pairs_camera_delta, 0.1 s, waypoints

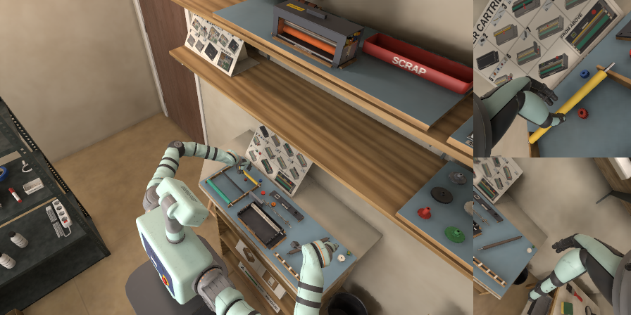R 305 355 1059, 2 67 74, 78 -48 41, 81, tips 13 -10 103, 18 89 104, 3 90 105. L 54 79 1748, 4 67 74, -78 49 -40, 27, tips 13 -19 104, 18 -59 106, 4 -59 105. Base. Camera 1418, -3 -67 -74

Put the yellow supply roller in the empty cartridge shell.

R: position x=+0 y=+0 z=+0 rotation rx=+0.0 ry=+0.1 rz=-0.2 thumb thumb_x=+0 thumb_y=+0 thumb_z=+0 | L: position x=+0 y=+6 z=+6 grip=-1 thumb thumb_x=+0 thumb_y=+0 thumb_z=-1 index index_x=+0 index_y=+1 index_z=-1 middle middle_x=+0 middle_y=+1 middle_z=+0 | base forward=+0 left=-1 turn_left=+0.0
